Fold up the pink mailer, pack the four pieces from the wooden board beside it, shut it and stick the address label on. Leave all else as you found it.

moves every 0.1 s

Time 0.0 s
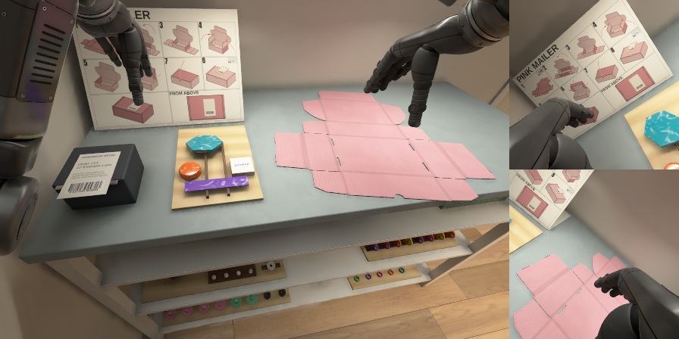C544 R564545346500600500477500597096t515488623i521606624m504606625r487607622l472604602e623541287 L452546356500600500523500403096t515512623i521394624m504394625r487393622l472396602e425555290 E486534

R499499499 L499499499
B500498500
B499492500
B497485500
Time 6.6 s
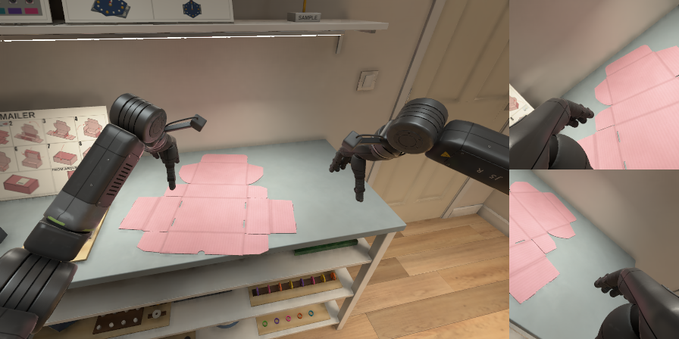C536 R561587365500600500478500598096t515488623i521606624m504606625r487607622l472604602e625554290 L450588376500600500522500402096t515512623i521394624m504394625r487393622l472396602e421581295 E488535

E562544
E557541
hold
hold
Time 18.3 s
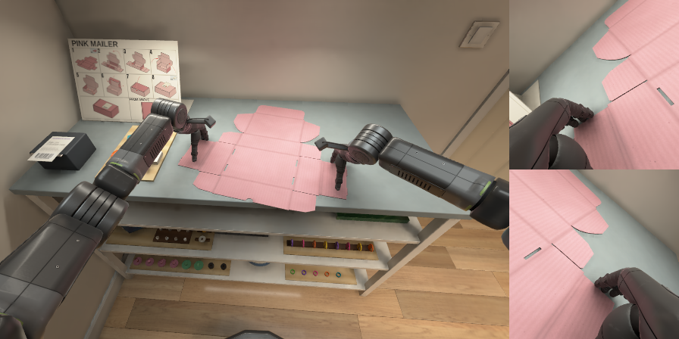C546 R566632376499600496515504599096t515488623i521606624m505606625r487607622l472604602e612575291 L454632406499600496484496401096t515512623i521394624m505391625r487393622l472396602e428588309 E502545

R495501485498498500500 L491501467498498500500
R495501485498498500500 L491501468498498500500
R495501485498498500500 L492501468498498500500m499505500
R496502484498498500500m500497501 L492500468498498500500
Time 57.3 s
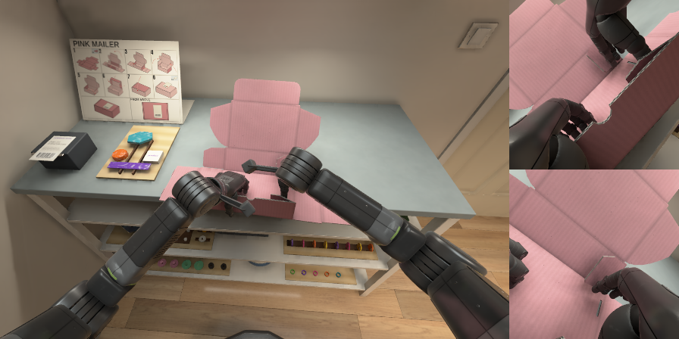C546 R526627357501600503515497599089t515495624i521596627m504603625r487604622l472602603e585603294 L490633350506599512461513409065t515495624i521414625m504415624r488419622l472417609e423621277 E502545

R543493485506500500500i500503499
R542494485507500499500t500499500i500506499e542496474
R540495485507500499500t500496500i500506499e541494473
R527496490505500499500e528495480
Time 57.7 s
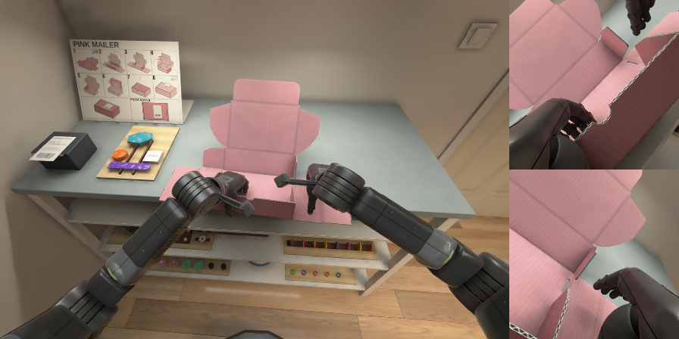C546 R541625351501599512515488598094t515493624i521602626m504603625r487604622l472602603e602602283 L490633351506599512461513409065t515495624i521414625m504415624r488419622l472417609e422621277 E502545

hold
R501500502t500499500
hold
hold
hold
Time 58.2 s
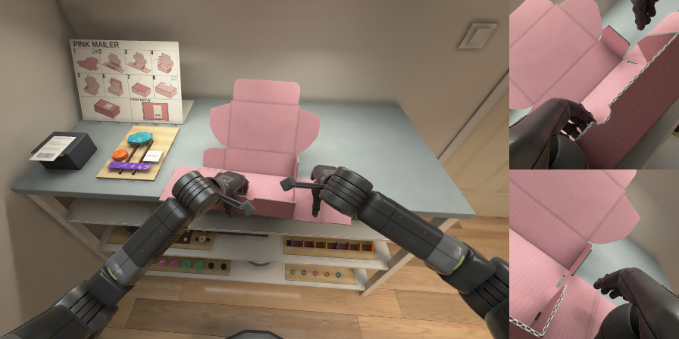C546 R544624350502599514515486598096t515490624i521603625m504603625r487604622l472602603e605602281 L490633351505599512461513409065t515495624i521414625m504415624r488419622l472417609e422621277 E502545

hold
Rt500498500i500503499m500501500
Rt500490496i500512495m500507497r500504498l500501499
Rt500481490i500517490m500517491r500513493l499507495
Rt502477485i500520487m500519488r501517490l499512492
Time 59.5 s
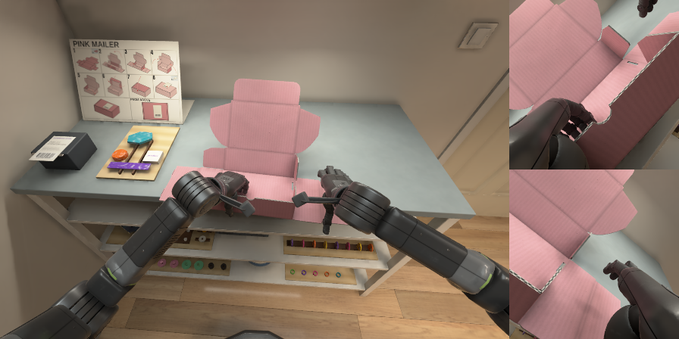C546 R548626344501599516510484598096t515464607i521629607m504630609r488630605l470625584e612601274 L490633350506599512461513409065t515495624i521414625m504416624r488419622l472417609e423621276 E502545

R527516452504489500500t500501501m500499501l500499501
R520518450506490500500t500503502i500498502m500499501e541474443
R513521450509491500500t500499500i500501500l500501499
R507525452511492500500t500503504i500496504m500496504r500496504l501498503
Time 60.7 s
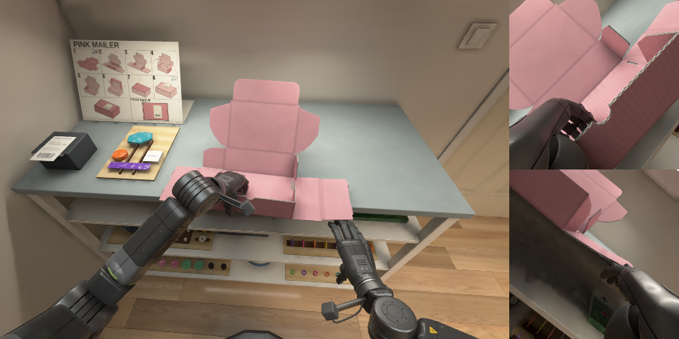C546 R557650322497586550495450586096t515473614i521621614m504622615r488624611l472618592e625599237 L490633351505599512461513409065t515495624i520414625m504415624r488419622l472417609e422621277 E502545

R503470509495496499500t500504502i500497502m500499500r500495504l500498502
R501467507494495499500t500517508i500490504m500495501l500498502
R499467507494494500500t501526510i500486506m500493502r500496503l500497503
R497469507495494500500t501529508i500485505m500493502r499496502l500497503 Lt500499500
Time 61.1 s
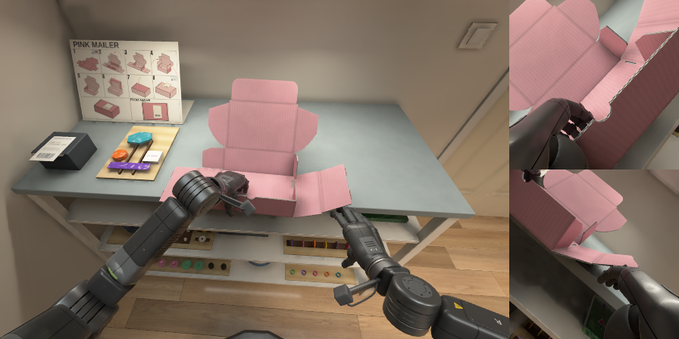C546 R557637324494590543488456589096t516492622i521610619m504615617r488619615l472615594e630591242 L490633351505599512461513409066t515495624i521412625m504414624r488419622l472417609e422621277 E502545

R496472508495494499500t502526504i499487504m500494502r499496502l500497503 Lt500497500i500503500m500502501
R495476508496494499500t501516502i500492503m500496502r500497502l500497502 Lt500494500i500504500
R495480509497494499500t501513500i500493503m500496502r500497503l500497502
R495482509497494499500t498471495i501510500m499499504r500495503l500496503 Li501506500m500504501r500502500l500501500
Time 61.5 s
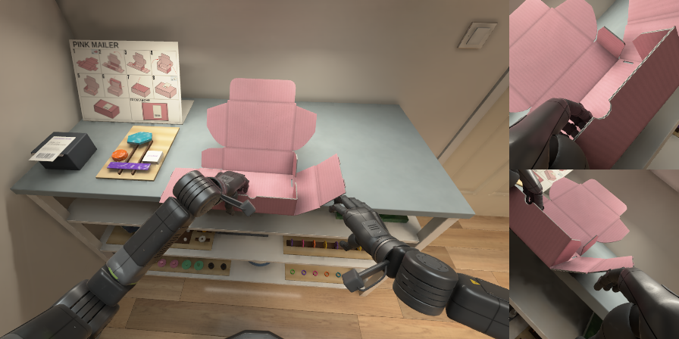C546 R555628326492592538479461590073t517515625i521598623m505607620r487615618l472611597e633585246 L490634351505599512461513409065t516492624i520411625m504413624r488419622l472417609e422621277 E502545

R495482510497494499500t498469495i500508501m499508501r500498501l500498502 Lt500498500i501506500l500502500
R494484510497494500500t499477497m499504502r500495503l500495504 Lt499499500i501505500
R493485510497494500500t500495498i500502499m499503500r500495503l500495504 Lt499500500
R492486510497494499500t500514503i500494501m500494501r500494503l500495503
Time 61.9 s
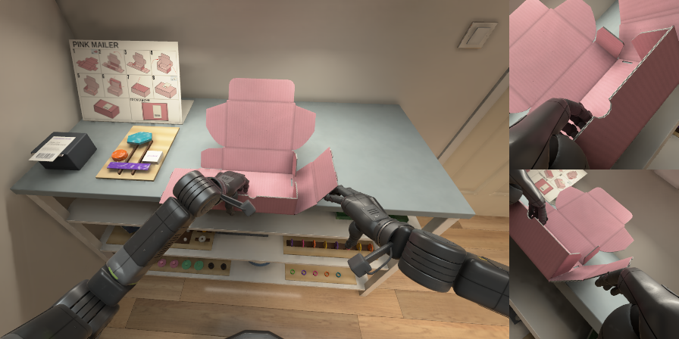C546 R554622328489593534473464589096t515486622i521608623m504612623r487610620l472606601e633581250 L490634351505599512461513409065t516492624i520411625m503413624r488421622l472419609e422621277 E502545

R491487509497493499500t500527504i500487503m500491502r500495501l500496502e500493513 Lt499500500
R490488509498494500500t501535503i500484504m500489502l500498501e499495513 Lt499500500
R489491509500495500500t501536501i500482504m500488503r500496500l500498501e498499511
R488493508501496500500t500484498i501505499m500496501r500495500l500496502 Lt499500500
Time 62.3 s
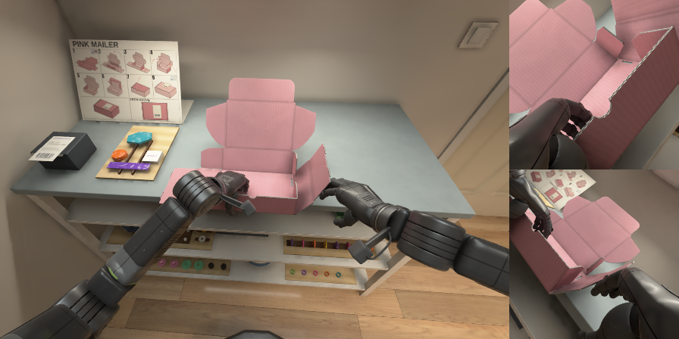C546 R549617332487594532464466587052t516525626i521588628m503598626r488603622l472602603e633580255 L490634351505599512461513409066t516492624i520411625m504413624r488421622l472419609e422621277 E502545

R488494508501496500500t499475498i501507498m501497500r500493500l501494503
R487494507502496501500r500495500l500496502
R487494507502496501500t500493499i500504499r500499500l500506497 Lt499500500
R487495507502497501500i500502500m500499500r500497500l500504498
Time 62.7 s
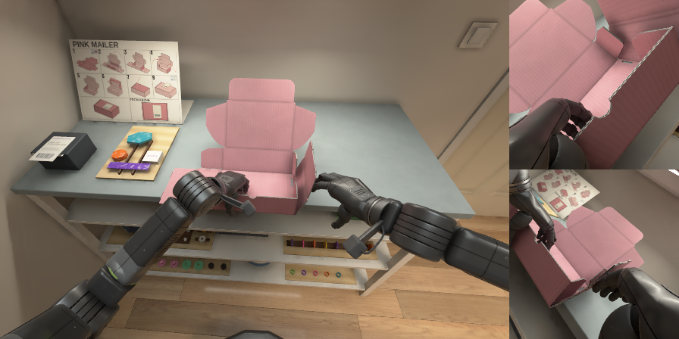C546 R545615334485593533461464584083t515498624i521596626m504597625r488598622l472599605e631582259 L490634351505599512461513409066t515492624i521411625m504413624r488421622l472419609e422621277 E502545

R486496508502497501500t500511501i500496500m500497500r500494500l500498501
R486497507503497501500t501524500i500488501m500493500l500491505
R486498506503497502500t501533498i500484501m500491500l500492504
R485499506503498502500t502535493i500481499m500488499r500497500l500493503 Li500504501m500504502
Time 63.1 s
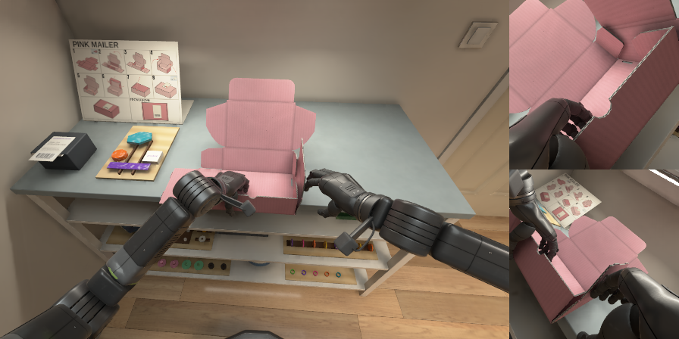C546 R540614336481592536458460581053t516520625i520585627m504590625r488592622l472595607e628585262 L490634351505599512461513409066t515493624i521411625m504413624r488421622l472419609e422621277 E502545

R485499506503498502500t502526492i500482497m500487499r500497500
R484500506503497501500t501509496i500491497m500492499
R482501506504497501500t499484504i501506500m500501501r500498500l500498501 Lt500498500i501505500
R476502505505497500500t498467506i501516501m500507501r500498500 Lt500494500i501507500m501506501
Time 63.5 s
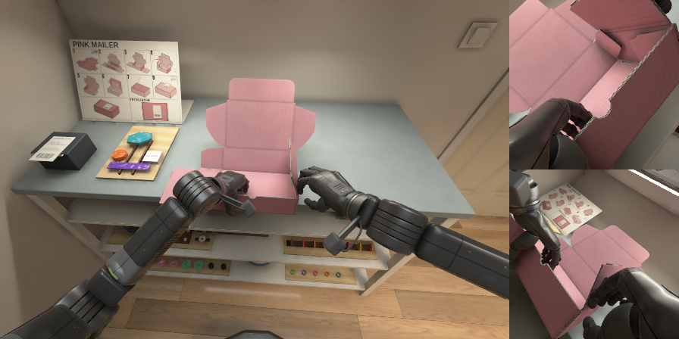C546 R533613339478589540456454577025t517533622i519565623m504581625r488589622l472590609e624589265 L489634351505599512461513409065t515492624i520412625m503413624r488421622l472419609e422621277 E502545

R469505504507497499500t498469504i502521502r500498500 Lt500493500
R464506503510498495500i502526503l500499500 Lt500496500
R467508503511501491500i503519500 Lt500498500i501505500
R480503504509501493500 Lt500499500m501505501
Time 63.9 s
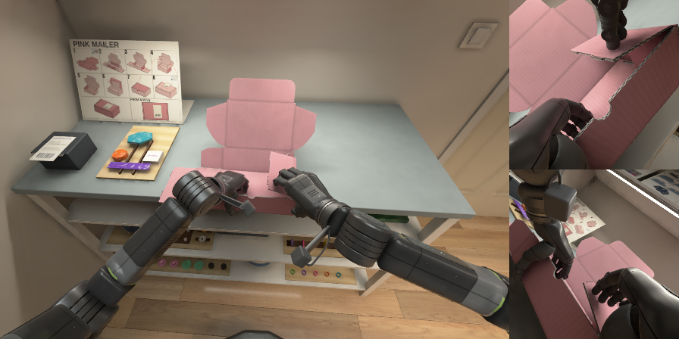C546 R522615340483584551452448571065t515508624i521591625m504586625r488587622l473589609e615601270 L489634351505599512461513409064t515491624i521412625m503413624r488421622l472419609e423621277 E502545

R495501506 Li500504500
R503501506i501499500 Lt499500500
Ri501497501 Lm501504501
Ri500494501
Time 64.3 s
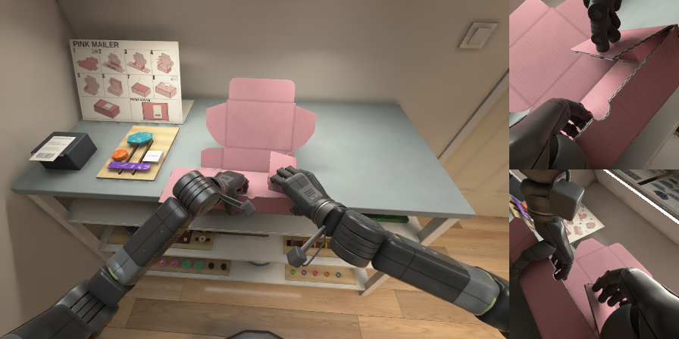C546 R521615341485583554451446569068t515507624i522596624m504586625r488587622l472589609e613602270 L489634351505599512461513409065t515492624i521412625m503413624r488421622l472419609e423621277 E502545

Ri499493501
Ri499491501 Lt500501500
Ri499491501
R500502503i499490501
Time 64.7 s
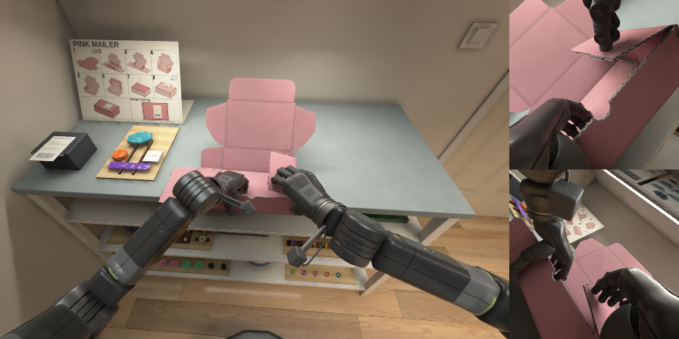C546 R521614341485583554451446568066t515507624i521591625m504586625r488587622l472589609e613602270 L490634351505599512461513409065t515493624i521412625m503413624r488421622l472419609e423621277 E502545

R501502505499498499500i500490500
R502502507499497499500i500491500
R503502509499497499500i500492500
R503502508499497500500
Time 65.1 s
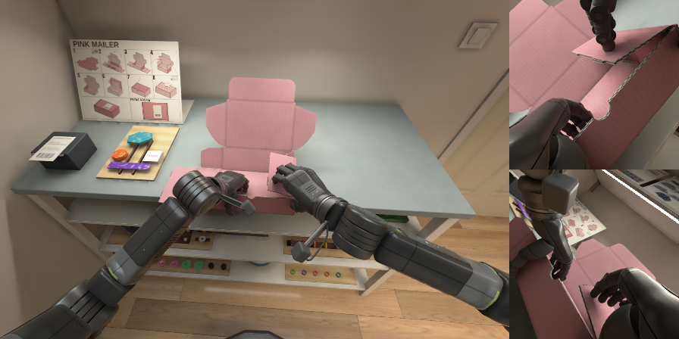C546 R522614343483583554448446567063t515507624i521585625m504586625r488587622l472589609e614600271 L490634351505599512461513409066t515493624i521412625m503413624r488421622l472419609e423621277 E502545

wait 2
Ri500497500
Ri500498500
L500512497i500503500
Ri500499500 L500503497m501503501r500498500l500498500
L500490497t500501500i500501500m501501501r500494500l501495501
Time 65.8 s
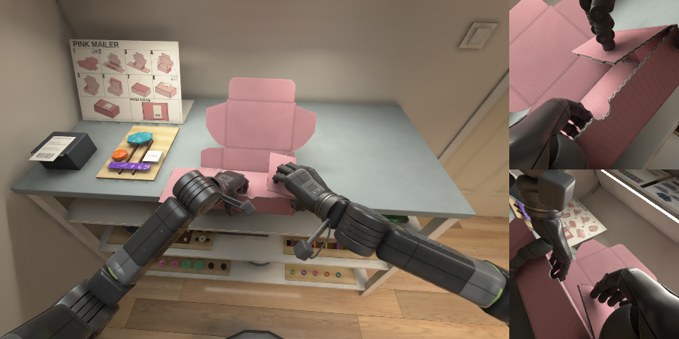C546 R522614344482583553447446566063t515507624i521584625m504586625r488587622l472589609e615599271 L489633350504599511461512409066t515493624i521412625m503412624r488421622l472419609e423620277 E502545

Ri499500500 L501474498498501500500t500502500i500499501m501500501r500491500l500491500
L500460500502500499500t500499500i500501500m500501500r500495500l500496499
L500451499503499499500i500502500m500501500
Rt499500500i500500501 L500448498l500498499
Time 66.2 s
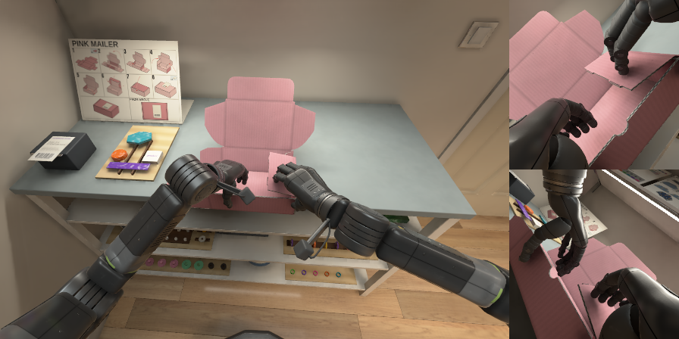C546 R522615344482583553448447566063t515507624i520585625m504586625r488587622l472589609e615599271 L490620349505599512461513409064t515493624i521414625m504414625r488413622l473414610e424617283 E502545

Ri501500500 L501447507501498500500l500497499
Rt499501501 L503451520501497500500t500498500i500502500m500501500r500501500
L504457532501495499500t500496500r500503500l499501499
L505461538502493499500t501486499i500507500m500503500l499501499
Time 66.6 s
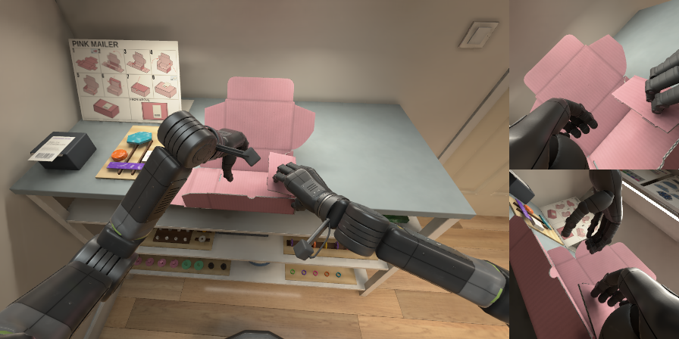C546 R522615344482583553448447566064t515507625i521586625m504586625r488587622l472589609e615599271 L491600357505599514466515407061t515491624i521416625m504415625r488415622l473415610e431608296 E502545

L506464541503493499500t500499500i500501500m500500501l499498499e511466531
Ri500498500m500499500r500496500l500497500 L506465542504493499500t500490499i500507500m500504500r500504500l499500498e504460531
Rt500505499i500496500m500498500r500493500l500494500 L505465543504493499500t499503500i500501500m500504500r500503500l500503499e502457528
L505466542503492499500l500504499e504456525
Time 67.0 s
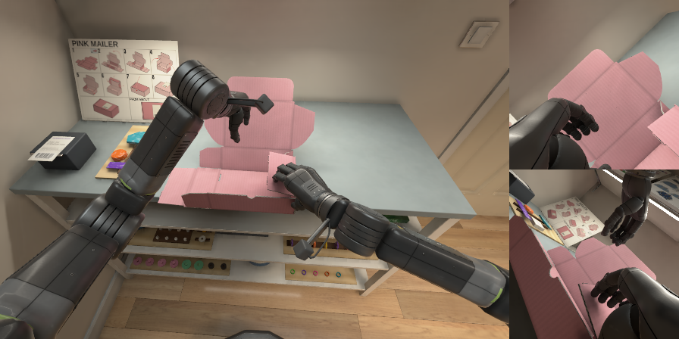C546 R522615344482583553448447566063t515508625i521586625m504585625r488584622l473585609e615599270 L493585374504598518475519405047t515482624i521422625m504418625r488419622l473419610e434592309 E502545

Rt500505500i500495500l500497500 L505465542504492499500l500499499e504452523
Rt500506500i500494500m500497500r500496500l500496500 L505465542504493499500t500499500i500502500m500501500r500502500e509456519
Ri500493500m500497500e501497502 L505467544504493499500i500501500r500503500l500500499e518461515
Rm500497500 L506472546503494499500t501487499i500506500m500503500
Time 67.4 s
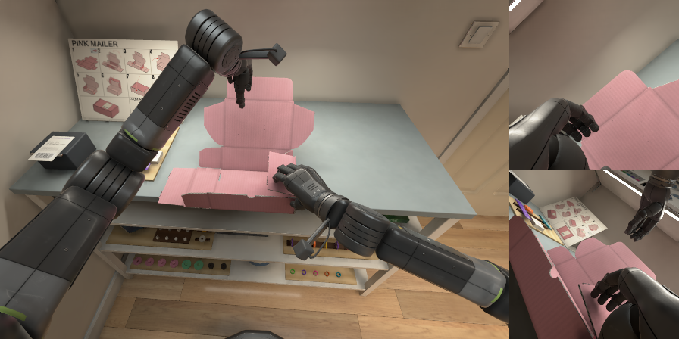C546 R522615344482583553448447566057t516511625i520585625m504582625r488578622l473580609e615599271 L496571392503597522486522404049t515485624i521422625m504420625r488421622l473419609e439573317 E502545

Rr500498500l500498500 L506483550503495499500t500499500i501500500m500501500
Rt499503500r500498500 L505494552503497499500i501500500m500502500
Rt499502500m500499500r500498500l500498500 L504502546
Rt499501500 L503506536
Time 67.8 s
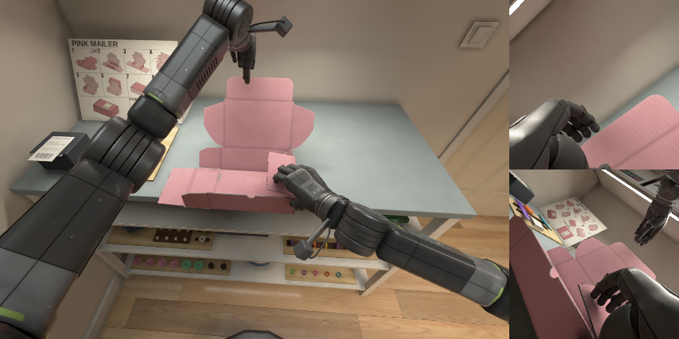C546 R522615344482583553448447566055t516512625i520584625m504580625r488576622l473578609e615598271 L498567412502597524490524403045t515483624i521423625m504422625r488422622l473420609e452560320 E502545

Rt499500500i501496500 L502508530e524473500
L501507525e525471498
L499503515e516481497
Rt499500500 L499502505
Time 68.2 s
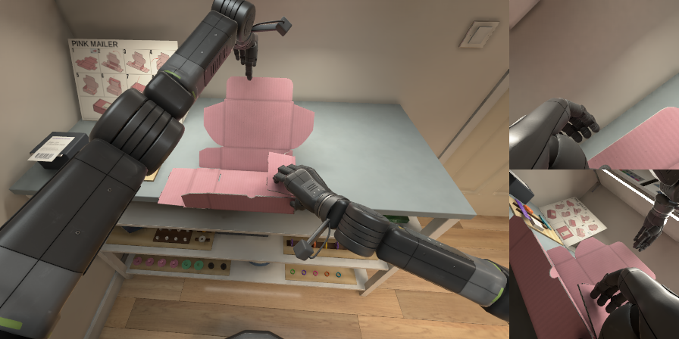C546 R522615344482583553448447566055t516512625i521584625m504580625r488576622l473577609e615598271 L499570423503597525490525404045t515483624i521423625m504423625r488422622l473420609e461549319 E502545

hold
hold
hold
hold
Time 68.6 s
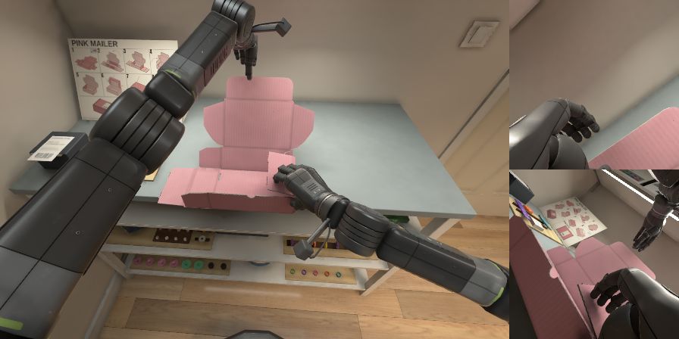C546 R522615344482583553448447566055t516511625i521584625m504580625r488576622l473577609e615598271 L499570423503597525490525404045t515483624i521423625m504423625r488422622l473420609e461549319 E502545

Rt499500500 L497510498500499500500
L495521497500498500500e486516501
Ri500497500 L493528496500498500500e481520502
L493524495e481518501
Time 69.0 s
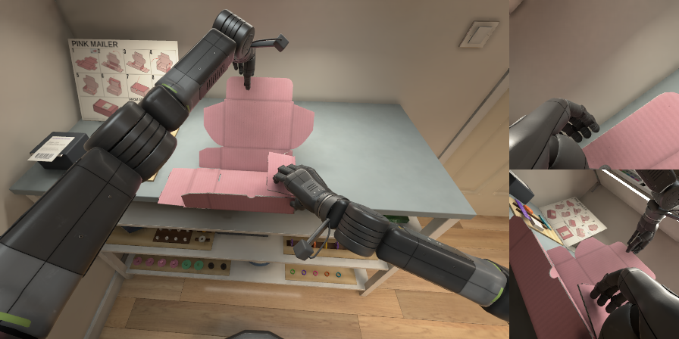C546 R522615344482583553448447566055t516511625i521583625m504580625r488576622l473577609e615598271 L497579422502597526492526404045t515483624i521423625m504423625r488422622l473420609e456554319 E502545

L495510486e476516501
L496493476498500500500
L496483470497501500500
L496481470496501500500t500498500i499502500m500503500r500503500l500504500
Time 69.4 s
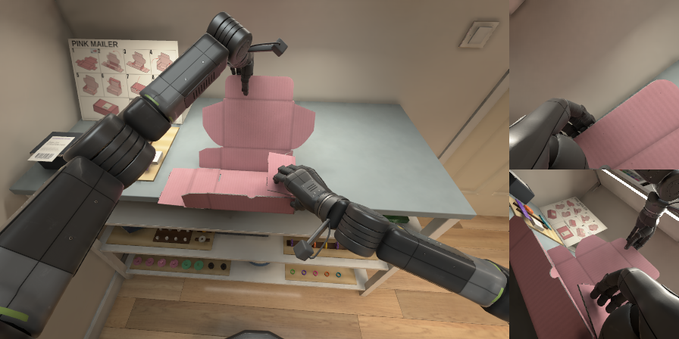C546 R522615344482583553448447566055t515511625i521583625m504580625r488576622l473577609e615598270 L496577414502597524492524403046t515483624i522423625m504423625r488422622l473420609e446560320 E502545

L496483473496502500500t501496500m500501500r500506500l500502500
L497485475496502500500t501485498i499508499m500504499l500502501
L497487477497502500500t501488498i500506499r500504500l500502501
L497488477497501500500t501489498i500506499m500504499r500504500l500501500
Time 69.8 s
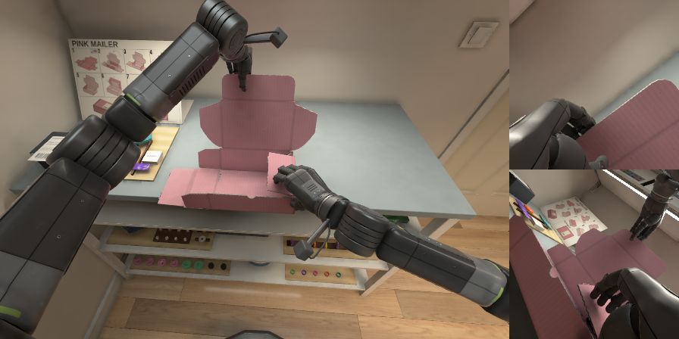C546 R522615344482583553448447566055t515511625i521583625m504580625r488576622l473577609e615598271 L495571403502598519489520403028t516471622i521429624m504427624r488428622l473423610e440560319 E502545

L498490478497501500500t500493499i500505500m500504500r500504500l500499500
L498491479497501500500t500494499i500506500m500504500r500504500l500499500
L498493480497502500500t500493499i500506499m500504500r500504500l500501500
L498494481497501500500t500493499i500506499m500505500r500504500l499500500
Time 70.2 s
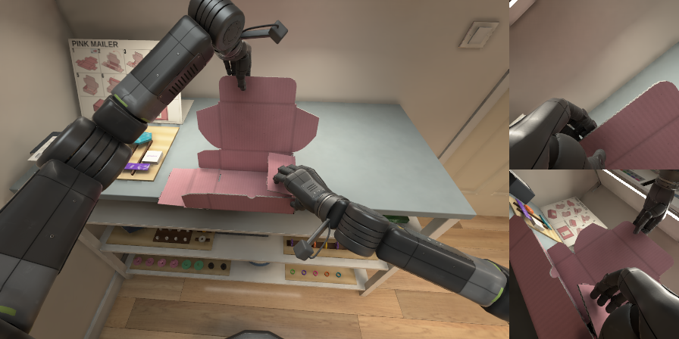C546 R522615344482583553448447566055t515511625i521583625m504580625r488576622l473577609e615598271 L495568395502599516488516402014t516463621i521436624m504432624r488433622l473423609e436561319 E502545

L497494482497501501500t500493498i500506499m500505499r500504500
L498495482497501501500t501493498i500506499m500505499r500504500l500501500
L498496483t501493498i500506499m500505499r500504500l500501500e493498499
L498497484498501500500t501494498i500505499m500504500
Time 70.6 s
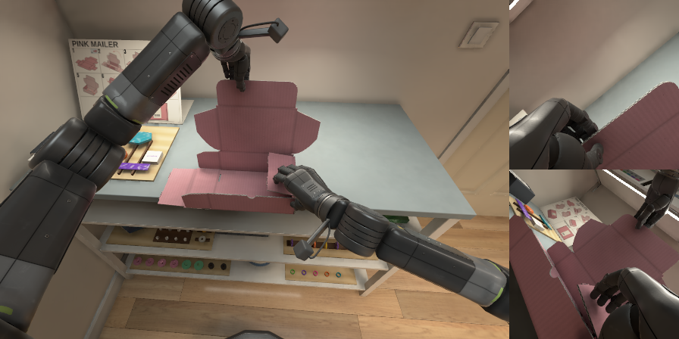C546 R522615344482583553448447566055t515511625i521583625m504580625r488576622l473577609e615598271 L494567388502599513487513402001t517456620i521441623m504438623r488438622l472423609e433561319 E502545

L498497485498501500500t500493498i500506499m500504500r500503500l500501500
L499498485498501500500t500492497i500508498m500504500r500503500
L499498485498501500500t501490496i500509497m500504499
L499498486498501500500t501489495i499511496m500504499r500503500l500501500
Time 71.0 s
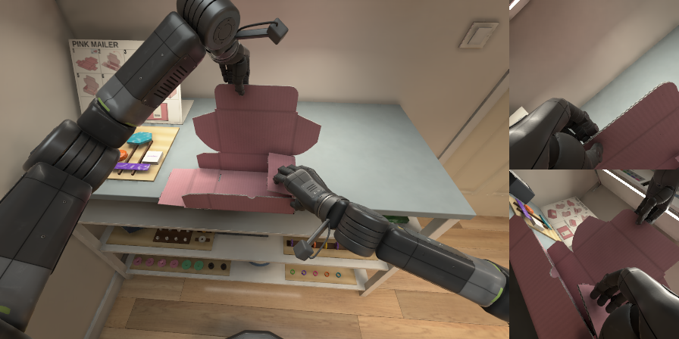C546 R522615344482583553448447566055t515511625i521583625m504580625r488576622l473577609e615598271 L494566383502599510486510402000t516455620i521442624m504442624r488441622l472424609e431561318 E502545

L499499490t501487495i499511496
Lt502486494i499512496m501504499l500501500
L499501499t502484493i500513496m501504499r500502500l500501500
L499503500t502483492i500514495m500505498
Lt502482491i500515494m500506498r500505498l500501500
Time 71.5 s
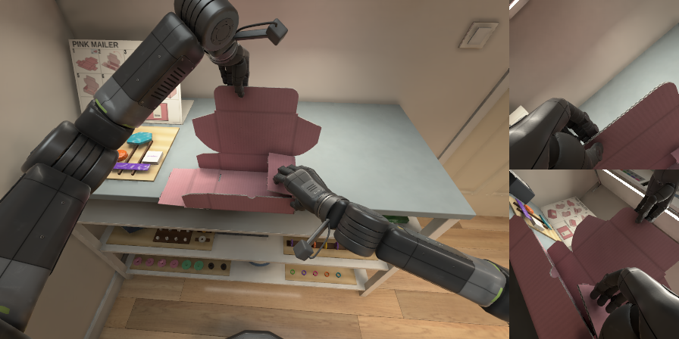C546 R522615344482583553448447566055t515511625i521583625m504580625r488576622l473577609e615598271 L494566381502600510485510402000t517454620i521442625m504442624r488443622l472425609e430562318 E502545

L500503499t502481490i499516493r500506497l500501500
Lt502479489i499517493m500507497l500502500
hold
Lt503477487l500502500
R498505501500499500500 Lt503476486i497518492r501504499
R495514504500498500500
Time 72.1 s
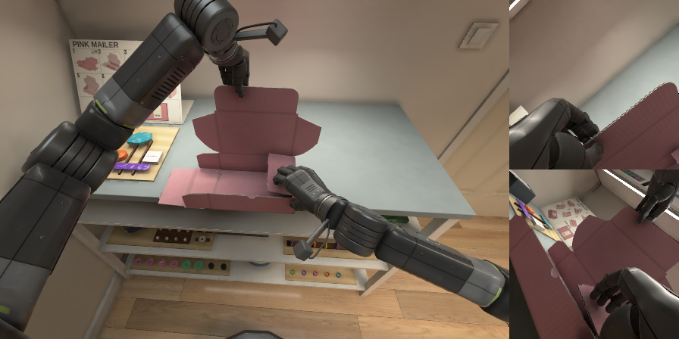C546 R522617344482583553447447566055t515511625i521582625m504580625r488576622l473577609e615599271 L494566381502600510485510402000t516454620i519442624m503443624r487444622l472428609e430562318 E502545

R495521505500497499500 L500503499499500501500t503475485i499519491m501507497r501505498l501502500
R498522504500497498500 Lt504474485m501508497l501502500
R501516502498497497500t500501500 Lt504473484i501520491r501506498l501502500
R504509500495495495500t499500500i500501500
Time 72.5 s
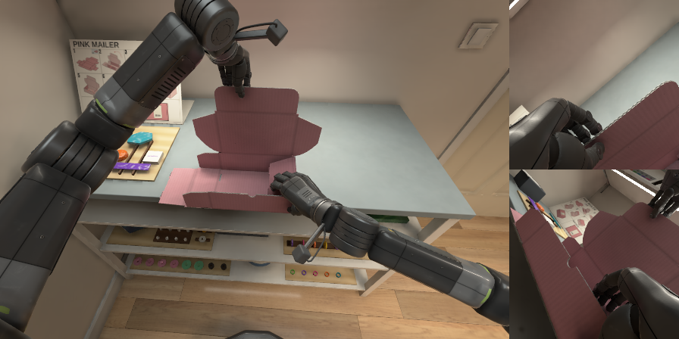C546 R521623345482584551443449564055t516510625i521581625m504580625r488578622l473577609e615600270 L493566381501600509485510402000t519455621i526443624m504444624r488445622l473430609e431562319 E502545

R507504501494492493500t499499500i500502500m500501500r500499500l500501500 Lt502471482i494521490m501508496r501505498l500502500
R508502502493489492500t499498500i500503500m500502500r500499500l500502500
R508501503493486493500t499497500i500503500m500503500r501500500l500503500
R508499504494483494500t499497500i500503500m500504500r500501500l500504500 Lt502471482l500502500
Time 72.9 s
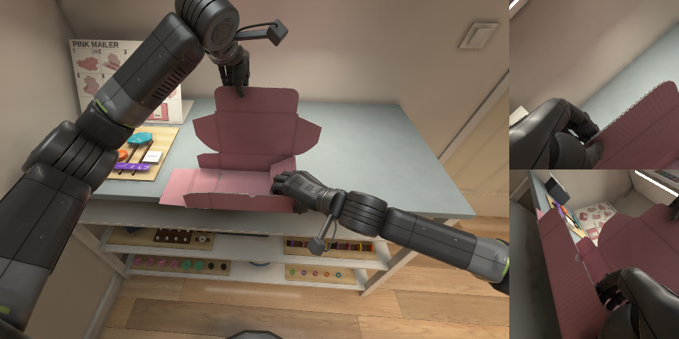C546 R524624345483590541427461556060t516508625i521584625m504582625r488581622l473580609e619589276 L494566381501600509485510402000t518454620i521443625m504443624r488445622l472431609e431562318 E502545

R507499505494482495500t499492500i500508500m500509500r500510500l500512500
R506499506495481498500t498491499m500509500r500513500l500513499 Li498522489l500503499
R504499506495482500500t498496499i500502500m500505500l500506499e504448521
R504498505496487501500t499502500r500502500e500450520
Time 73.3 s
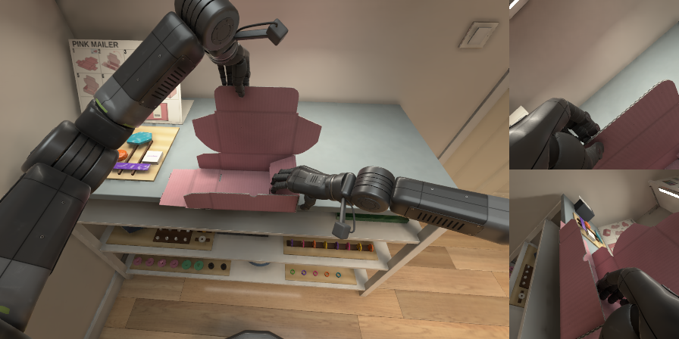C546 R525624346477592531415466540076t515500624i521591625m504591625r488593622l473592608e622571283 L493566381501600509485510402000t518454620i523443625m505444624r488445622l472434609e431562318 E502545

R504497505497490500500t500505500m499499500r500497500e497464515
R504498505498491500500i500498500m499498500
R503499504497491500500t500504500i500499500m499500500r500497500l500498501
R501499503496489501500t500507500i500496500m500498500r500495500l500496501
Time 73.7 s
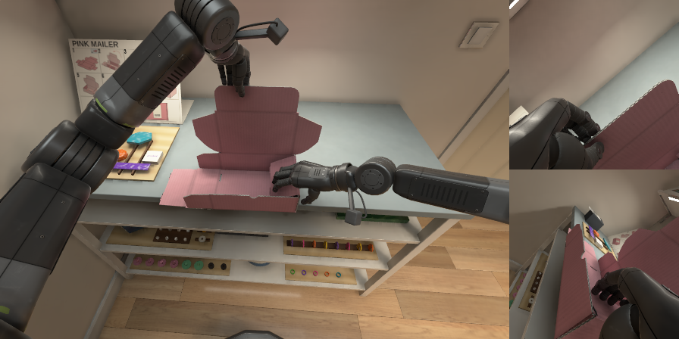C546 R527623349473593523410467528070t515506624i521590625m503591625r488589622l473590609e621563287 L494566380501600509485510402000t518454620i523443625m505444624r488445622l472435608e431562318 E502545

R500498504494487502500
R499498505494486502500t500506500i500494500m501496500r500495500l500496500
R499498505494486502500t500505500i500493500m500495500r500495500l500496500 Li496523488r500504499l500501500
R499499504494487502500t500505500r499495500
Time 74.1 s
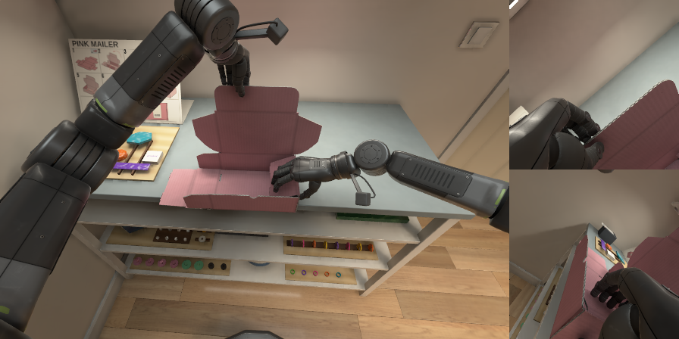C546 R526623350467594511407466515059t515512624i521586625m504587625r488584622l473585609e617571289 L493566380501600509485510402000t518454620i523443625m505444624r488445622l472435608e431562318 E502545

R499500503495489500500t500505500i500494500m500496500r499496500l500497500
R498502502497494496500t500504500i500494500m500496500r500499500l500497500
R498503501498498493500t500505500i500494500m500496500r500499500l500497500
R498505500499500491500m500497500l499497500e494487510
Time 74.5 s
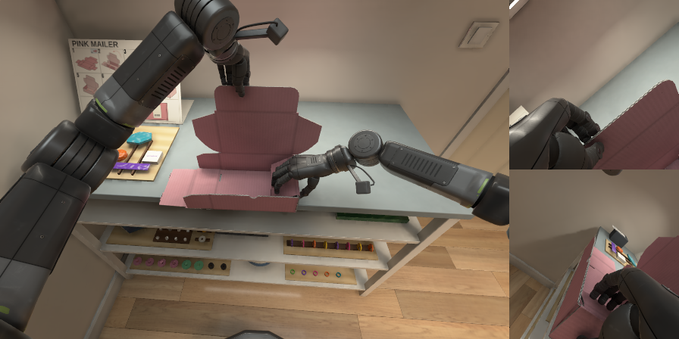C546 R526624351471596502404471507051t516516624i521581625m504582625r487580622l473580610e612572293 L493566380501600509485510402000t518454620i523443625m505444624r487445622l472435608e431562318 E502545

R499505499499500490500t499506499i500495500m500497500l499497500
R500505499499500490500t500506499m500497500r500499500l500497500
R500506499499500490500t500506499i500496500m500497500l500497500
R500508499500500489500i500496500m500497500l500497500
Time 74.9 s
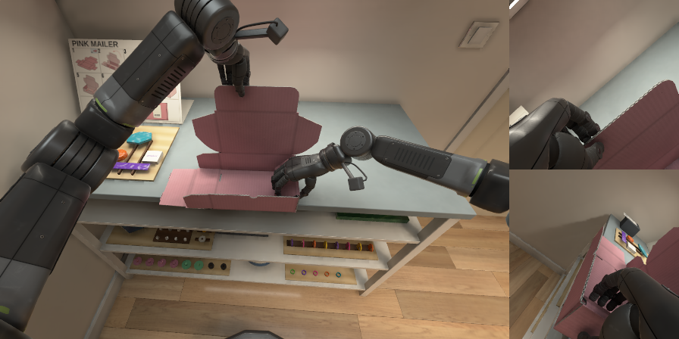C546 R527626351485599501401485507043t515520624i521578625m504579625r487580622l472576610e610566297 L493566380501600509485510402000t518454620i523443625m505444624r487445622l472435608e431562318 E502545

R500509499500500488500t500504500i500496500m500497500r500499500
R500510499499500488500t500504500i500496500m500497500l500498500
R500508499499500490500t500504500i500496500m500497500l500498500
R501505499500500493500t500505500i500495500m500497500r500499500l500497500
